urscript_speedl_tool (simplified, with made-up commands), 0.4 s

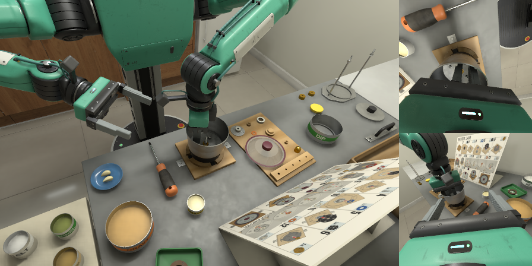R -128 367 383, 94 26 -23, -23 0 -97, 110. L 19 478 423, 0 100 0, 1 0 100, 15. Base. Camera 550, 4 74 67, 100 -6 0

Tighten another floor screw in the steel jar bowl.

right: speedl(in_tool([0.000, 0.000, 0.000, 0.00, 0.00, 0.00]), a=5)
right: rq_move(0)
left: speedl(in_tool([0.003, 0.000, 0.015, -0.01, -0.01, -0.02]), a=5)
left: rq_move(221)
set_base([0.000, 0.000, 0.000])
